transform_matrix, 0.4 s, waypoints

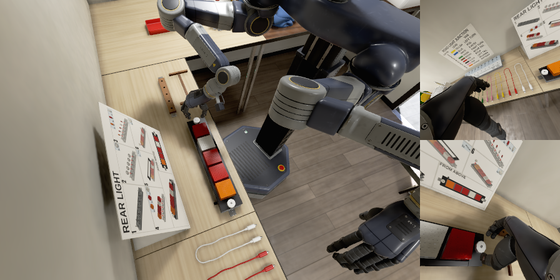R 398 -157 76, 0 0 -100, 79 -61 0, 40, tips 15 19 125, 23 73 125, 6 75 126, -10 40 66, -21 39 60. L 402 438 298, 0 0 -100, -100 0 0, 96, tips 15 12 123, 21 -106 124, 4 -106 125, -13 -107 122, -28 -104 102. Base. Camera 693 272 792, -33 -36 -87, -79 61 4
right matrix: 0.611 0.792 -0.004 0.398 0.792 -0.611 -0.002 -0.157 -0.004 -0.002 -1.000 0.076; gripper: 0.040; thumb: 0.015 0.019 0.125; index: 0.023 0.073 0.125; middle: 0.006 0.075 0.126; ring: -0.010 0.040 0.066; little: -0.021 0.039 0.060
left matrix: -0.001 -1.000 -0.003 0.402 -1.000 0.001 0.001 0.438 -0.001 0.003 -1.000 0.298; gripper: 0.096; thumb: 0.015 0.012 0.123; index: 0.021 -0.106 0.124; middle: 0.004 -0.106 0.125; ring: -0.013 -0.107 0.122; little: -0.028 -0.104 0.102
base: 0.000 0.000 0.000

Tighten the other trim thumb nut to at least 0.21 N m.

right matrix: 0.398 0.917 0.001 0.395 0.917 -0.398 0.002 -0.195 0.003 0.000 -1.000 0.119; gripper: 0.059; thumb: 0.015 0.009 0.124; index: 0.024 0.084 0.126; middle: 0.006 0.084 0.126
left matrix: 0.000 -1.000 -0.002 0.401 -1.000 0.000 0.001 0.438 -0.001 0.002 -1.000 0.299
